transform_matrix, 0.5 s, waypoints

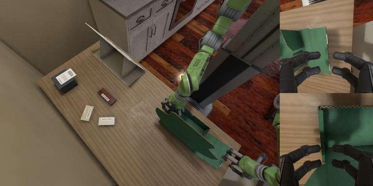R 482 -117 896, 29 7 -95, -2 100 7, 22, tips 19 -18 131, 18 19 131, -18 19 130, -18 -19 131. L 474 266 892, -6 -27 -96, 12 95 -28, 24, tips 19 20 131, 18 -20 131, -18 -20 131, -18 20 131. Base. Camera 767 -116 1625, -31 -27 -91, -69 73 2
right matrix: -0.957 -0.017 0.290 0.482 0.003 0.998 0.070 -0.117 -0.290 0.068 -0.954 0.896; gripper: 0.022; thumb: 0.019 -0.018 0.131; index: 0.018 0.019 0.131; middle: -0.018 0.019 0.130; ring: -0.018 -0.019 0.131
left matrix: -0.992 0.116 -0.059 0.474 0.128 0.954 -0.271 0.266 0.025 -0.276 -0.961 0.892; gripper: 0.024; thumb: 0.019 0.020 0.131; index: 0.018 -0.020 0.131; middle: -0.018 -0.020 0.131; ring: -0.018 0.020 0.131
base: 0.000 0.000 0.000

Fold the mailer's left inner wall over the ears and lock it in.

right matrix: -0.988 -0.037 0.147 0.474 0.001 0.968 0.253 -0.097 -0.151 0.250 -0.956 0.895; thumb: 0.019 -0.019 0.131; ring: -0.018 -0.019 0.130
left matrix: -1.000 0.001 -0.010 0.472 0.003 0.981 -0.193 0.322 0.009 -0.193 -0.981 0.828
